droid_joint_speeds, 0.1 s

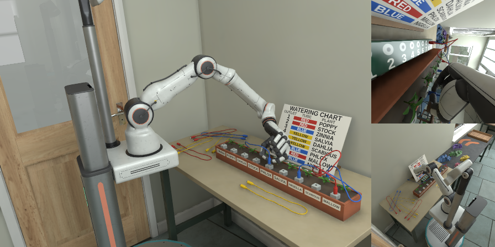R joints 7 57 79 153 -101 -78, 546 -277 905, -78 -29 -56, 35 -94 0, 0, tips 23 53 155, 26 80 157, 9 63 90, -14 61 80, -31 59 72. Torso joints 589. Base. Camera -261 -1296 1558, 36 87 -33, 90 -41 -10

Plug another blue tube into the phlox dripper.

[0.00, 0.02, -0.01, 0.00, 0.01, 0.00, 1.00, 0.000, 0.000, 0.000, 0.000, 0.000, 0.000, 0.000, 0.000, 0.000, 0.000, 0.000, 0.000, 0.000, 0.000, 0.000, -0.001, 0.000, 0.000, 0.00]
